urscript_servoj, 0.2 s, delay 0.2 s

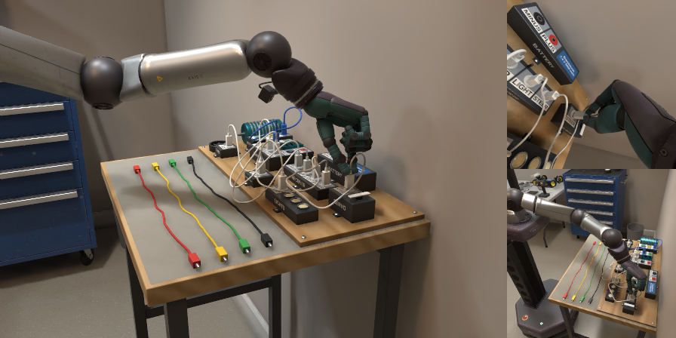R joints -24 112 -108 75 127 56 -56, 719 -189 909, 1 -47 -88, 100 0 1, 0, tips 15 38 125, 16 54 126, 6 44 74, -10 40 66, -22 39 60. Torso joints 752. Base. Camera 265 -842 1190, 36 87 -34, 92 -39 -2
servoj([-0.4270, 1.9557, -1.8899, 1.3054, 2.2237, 0.9782, -0.9791])
rq_move(255)
set_thumb([0.015, 0.038, 0.125])
set_index([0.016, 0.054, 0.126])
set_middle([0.006, 0.044, 0.074])
set_ring([-0.010, 0.040, 0.066])
set_little([-0.022, 0.039, 0.060])
set_torso([0.752])
set_base([0.000, 0.000, 0.0000])

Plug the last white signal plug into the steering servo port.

servoj([-0.4268, 1.9570, -1.8887, 1.3056, 2.2249, 0.9777, -0.9802])
set_thumb([0.017, 0.057, 0.118])
set_index([0.020, 0.034, 0.118])
set_middle([0.006, 0.044, 0.070])
set_ring([-0.010, 0.040, 0.062])
set_little([-0.021, 0.040, 0.056])
set_base([0.000, 0.000, 0.0005])
